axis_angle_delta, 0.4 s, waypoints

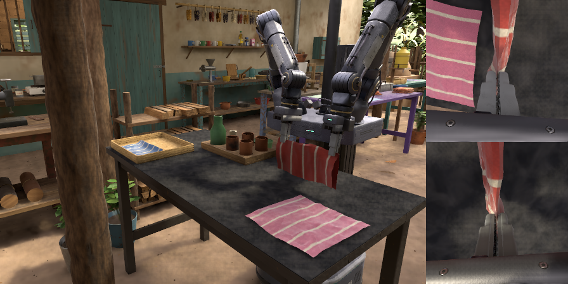R 409 105 166, 15 0 -99, 99 -2 15, 2. L 414 311 166, 15 -1 -99, -99 2 -15, 2. Base. Camera 1330 824 480, -60 -75 -27, -78 63 -1

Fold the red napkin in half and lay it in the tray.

right position: 5.3 -7.7 0.3; rotation: -0.07 -1.00 0.01 4.5; gripper: 0.0
left position: 5.2 -7.7 0.3; rotation: 0.01 -1.00 0.00 4.7; gripper: 0.0
base: 0.0 0.0 0.0
